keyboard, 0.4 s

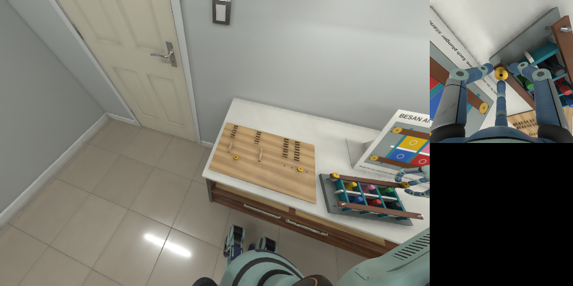R 787 586 171, 0 100 0, -98 0 -22, 34, tips 0 -25 147, 21 12 147, -21 12 146. Base. Head 19 58. Camera 1473, 0 84 54, 100 0 0

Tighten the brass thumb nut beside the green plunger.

> x10 thumb 0 5 0 index -4 -2 0 middle 3 -2 0
